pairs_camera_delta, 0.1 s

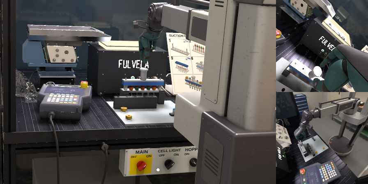R 23 -135 1868, -6 96 26, -27 -27 92, 17, tips 15 22 122, 15 71 123, 6 36 86, -8 31 78, -18 32 70. Base. Camera 509, 6 -97 -23

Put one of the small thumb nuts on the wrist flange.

position x=-11 y=+35 z=-36 rotation rx=-0.5 ry=+0.0 rz=-0.2 grip=+1 thumb thumb_x=+0 thumb_y=+0 thumb_z=+0 index index_x=+0 index_y=+2 index_z=+0 middle middle_x=+0 middle_y=+0 middle_z=+1 ring ring_x=-1 ring_y=+0 ring_z=+0 little little_x=+1 little_y=+0 little_z=+1 | base forward=+0 left=+0 turn_left=+0.0
